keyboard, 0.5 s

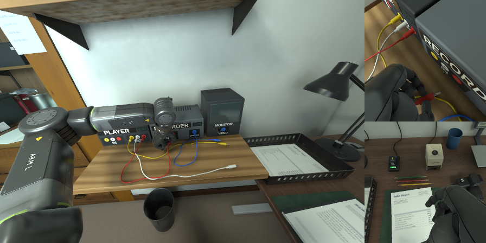R 439 244 79, -15 82 55, 86 38 -33, 50, tips 15 2 125, 15 91 125, 7 43 74, -10 40 66, -21 39 60. L -86 372 442, 42 88 23, 90 -37 -20, 0, tips 18 -36 106, 19 -56 108, 6 -45 62, -11 -43 56, -22 -42 51. Base. Head 33 22. Camera 407, -5 50 87, 100 9 0

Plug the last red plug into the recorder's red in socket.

R> x1 L> d5 f1 w13 k1 q8 x1
